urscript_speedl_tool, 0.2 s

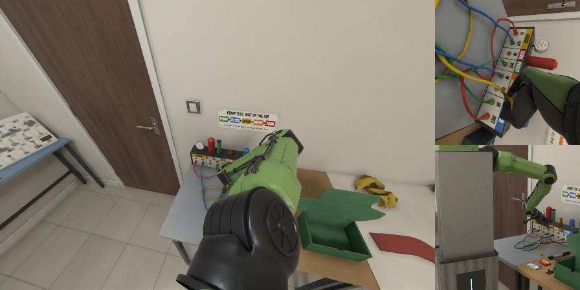R 99 670 566, 68 58 44, -64 18 75, 2, tips 19 34 106, 19 58 108, 6 45 62, -10 44 56. Base. Head -69 40. Camera 801, 0 64 76, 100 0 0

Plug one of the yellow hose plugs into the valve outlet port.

speedl(in_tool([0.085, 0.017, 0.058, 0.00, 0.00, 0.00]), a=5)
rq_move(255)
set_thumb([0.000, 0.000, 0.000])
set_index([0.000, 0.000, 0.000])
set_middle([0.000, 0.000, 0.000])
set_ring([0.000, 0.000, 0.000])
set_base([0.000, 0.000, 0.00])
set_head([0.00, 0.00])
